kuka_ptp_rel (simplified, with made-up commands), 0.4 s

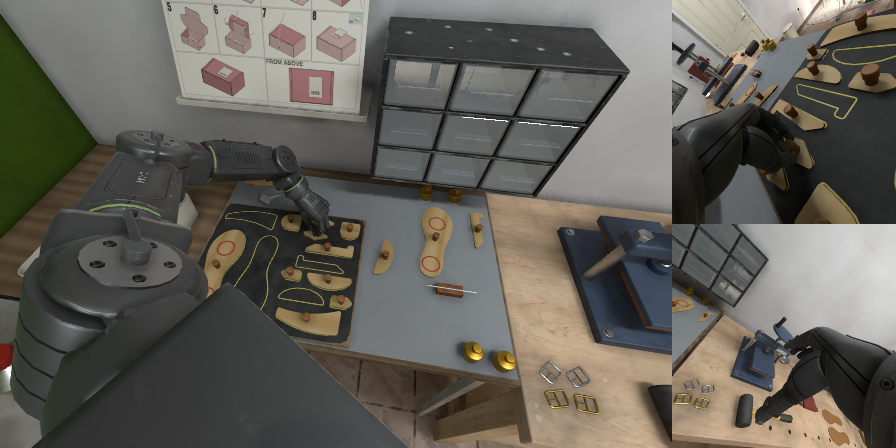R joints 129 114 -115 140 73 -53 17, 399 -340 366, 33 9 -94, 91 24 34, 81, tips 13 -10 103, 18 89 104, 3 90 105, -11 90 102, -24 88 86. L joints 50 64 -84 65 132 -57 -104, 443 403 43, 0 0 -100, -20 98 0, 8, tips 12 -29 104, 21 -52 105, 5 -47 105, -8 -36 47, -18 -35 43. Torso joints 923. Base. Head 40 52. Camera 110 48 687, 47 40 -79, 64 -77 0

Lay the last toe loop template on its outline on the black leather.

R: PTP_REL {A1 0.00, A2 0.05, A3 0.03, A4 0.02, A5 0.03, A6 -0.01, A7 -0.04}
L: PTP_REL {A1 0.06, A2 0.57, A3 0.09, A4 0.79, A5 0.02, A6 0.57, A7 1.05}
L: GRIP(0.0)
L: SET_thumb({thumb_x 1.1, thumb_y -0.8, thumb_z 0.1})
L: SET_index({index_x -0.8, index_y 0.9, index_z 0.6})
L: SET_middle({middle_x 0.0, middle_y -0.3, middle_z 0.9})
